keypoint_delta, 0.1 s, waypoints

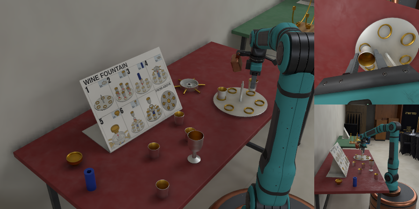R 448 826 1402, 0 100 -1, -27 -1 -96, 42. Camera 899, 0 56 83, 100 1 0

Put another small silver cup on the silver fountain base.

R500509506496498490503500515
